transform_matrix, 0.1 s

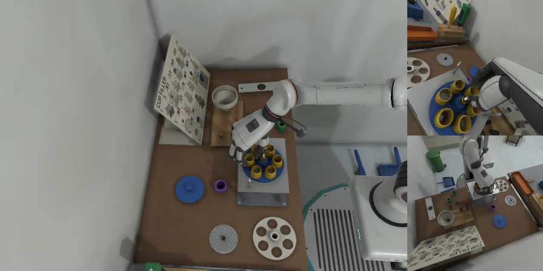R 576 -101 173, 1 3 -100, 90 43 2, 25, tips 21 42 177, 34 89 178, 9 89 177, -14 61 80, -31 59 72. Base. Camera 596 445 1173, 13 -53 -84, -99 -8 -10
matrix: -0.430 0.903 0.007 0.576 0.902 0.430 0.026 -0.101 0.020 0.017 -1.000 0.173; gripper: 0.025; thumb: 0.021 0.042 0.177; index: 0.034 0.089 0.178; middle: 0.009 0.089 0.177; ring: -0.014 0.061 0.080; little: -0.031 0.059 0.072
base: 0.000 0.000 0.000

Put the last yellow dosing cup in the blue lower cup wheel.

matrix: -0.430 0.903 0.007 0.574 0.902 0.430 0.026 -0.101 0.020 0.017 -1.000 0.171; gripper: 0.010; thumb: 0.023 0.056 0.173; index: 0.032 0.080 0.176; middle: 0.009 0.084 0.176; ring: -0.015 0.061 0.079; little: -0.030 0.058 0.073
